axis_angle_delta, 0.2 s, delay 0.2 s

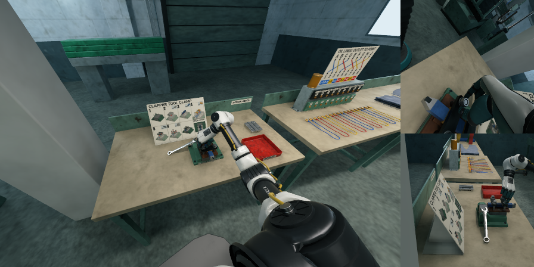R 525 -365 991, 22 -6 -97, 23 97 -1, 12, tips 18 28 124, 16 66 126, 7 45 63, -10 42 56, -22 42 50. Base. Camera 64 -51 1568, 64 -41 -65, -53 -85 0

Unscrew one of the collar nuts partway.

position: 0.0 0.1 0.0; rotation: 0.07 0.07 -1.00 52.9; gripper: 1.4; thumb: -0.1 -0.2 0.0; index: 0.0 0.1 0.0; middle: 0.0 -0.2 0.7; ring: 0.0 -0.2 0.4; little: 0.0 -0.2 0.5
base: 0.0 0.0 0.0
